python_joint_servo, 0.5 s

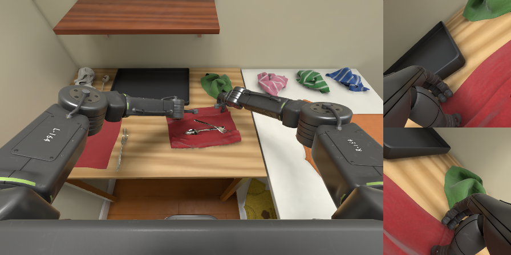R joints 65 24 -100 56 47 -29 52, 657 -146 863, 3 3 -100, 98 17 4, 35, tips 12 14 104, 18 61 105, 3 61 105, -11 61 102, -23 63 91. L joints 73 13 -118 67 36 -51 101, 609 63 863, 4 -1 -100, -98 -17 -4, 28, tips 13 -20 104, 18 -61 106, 3 -60 106, -10 -61 102, -24 -62 92. Torso joints 846. Base. Head 0 57. Camera 124 0 1502, 54 0 -84, 0 -100 0
right.servo_j([1.142, 0.415, -1.740, 0.980, 0.823, -0.510, 0.913])
right.gripper.move(0.035)
right.move_thumb(0.012, 0.014, 0.104)
right.move_index(0.018, 0.061, 0.105)
right.move_middle(0.003, 0.061, 0.105)
right.move_ring(-0.011, 0.061, 0.102)
right.move_little(-0.023, 0.063, 0.091)
left.servo_j([1.277, 0.220, -2.052, 1.171, 0.630, -0.892, 1.763])
left.gripper.move(0.028)
left.move_thumb(0.013, -0.020, 0.104)
left.move_index(0.018, -0.061, 0.106)
left.move_middle(0.003, -0.060, 0.106)
left.move_ring(-0.010, -0.061, 0.102)
left.move_little(-0.024, -0.062, 0.092)
torso.move(0.846)
base.move(0.000, 0.000, 0.000)
head.move(-0.001, 0.999)

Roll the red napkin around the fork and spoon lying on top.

right.servo_j([1.135, 0.408, -1.742, 0.964, 0.823, -0.501, 0.909])
right.gripper.move(0.008)
right.move_thumb(0.014, 0.027, 0.102)
right.move_index(0.018, 0.056, 0.104)
right.move_middle(0.003, 0.058, 0.105)
right.move_ring(-0.011, 0.058, 0.102)
right.move_little(-0.023, 0.059, 0.091)
left.servo_j([1.270, 0.215, -2.052, 1.157, 0.630, -0.885, 1.761])
left.gripper.move(0.024)
left.move_thumb(0.012, -0.021, 0.104)
left.move_index(0.018, -0.059, 0.105)
left.move_middle(0.003, -0.059, 0.105)
left.move_ring(-0.010, -0.058, 0.102)
left.move_little(-0.023, -0.060, 0.092)
